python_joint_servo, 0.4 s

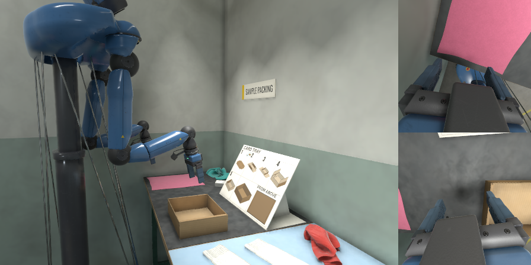R joints 3 -11 119 -1 -97 2, 403 -238 128, 19 -2 -98, -10 -99 0, 90. L joints 3 -19 128 1 -98 -8, 351 222 139, 19 -1 -98, -9 -100 -1, 94. Torso joints 782. Base. Camera -211 -1197 462, 55 83 -10, 83 -55 -1
right.servo_j([0.058, -0.189, 2.079, -0.012, -1.697, 0.040])
right.gripper.move(0.090)
left.servo_j([0.045, -0.332, 2.227, 0.022, -1.703, -0.134])
left.gripper.move(0.094)
torso.move(0.782)
base.move(0.000, 0.000, 0.000)

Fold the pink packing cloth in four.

right.servo_j([-0.127, -0.020, 1.892, -0.038, -1.738, 0.271])
right.gripper.move(0.070)
left.servo_j([-0.124, -0.331, 2.201, -0.007, -1.727, -0.021])
left.gripper.move(0.070)
